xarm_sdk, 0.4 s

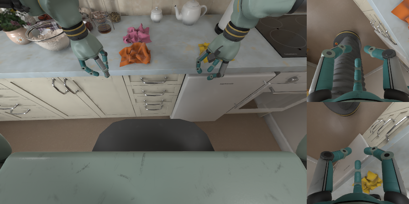R 430 -222 1019, 0 9 -100, 97 25 3, 36, tips 0 -26 147, 23 13 146, -22 13 146. L 434 208 1019, 0 -9 -100, 96 -27 2, 36, tips 0 26 146, 23 -13 147, -22 -13 146. Base. Head 0 60. Camera 92 0 1361, 50 0 -87, 0 -100 0
right.set_servo_cartesian([430.2, -221.6, 1018.9, 178.5, -5.1, 104.7])
right.set_gripper_position(215)
right.move_thumb(0.0, -26.2, 146.7)
right.move_index(22.5, 13.0, 146.1)
right.move_middle(-22.3, 12.7, 146.2)
left.set_servo_cartesian([434.2, 208.2, 1019.4, 178.9, 4.8, 74.5])
left.set_gripper_position(216)
left.move_thumb(0.0, 26.2, 146.2)
left.move_index(22.7, -12.8, 146.6)
left.move_middle(-22.4, -13.0, 146.3)
base.move(0.0, 0.0, 0.0)
head.move(-0.1, 59.9)

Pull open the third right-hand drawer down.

right.set_servo_cartesian([430.4, -221.9, 990.5, 178.5, -5.1, 104.7])
right.set_gripper_position(216)
right.move_thumb(0.0, -26.5, 146.8)
right.move_index(22.9, 13.1, 146.2)
right.move_middle(-22.6, 13.0, 146.3)
left.set_servo_cartesian([434.0, 208.2, 991.1, 178.9, 4.8, 74.4])
left.move_thumb(0.0, 26.3, 146.2)
left.move_index(23.1, -12.9, 146.7)
left.move_middle(-22.7, -13.3, 146.4)
base.move(0.0, 0.1, 0.0)
